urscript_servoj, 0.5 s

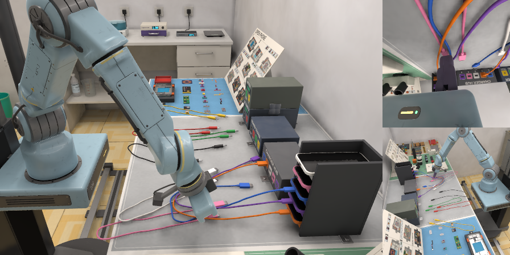R joints 46 36 15 113 27 19 -82, 525 -254 28, 41 8 -91, -20 98 -1, 0. Torso joints 488. Base. Camera 461 -761 532, 4 87 -48, 100 -4 0
servoj([0.8091, 0.6350, 0.2653, 1.9671, 0.4732, 0.3399, -1.4253])
rq_move(255)
set_torso([0.488])
set_base([0.000, 0.000, 0.0000])

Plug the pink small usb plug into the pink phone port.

servoj([0.8124, 0.6440, 0.2842, 1.9825, 0.4903, 0.3145, -1.4227])
rq_move(177)
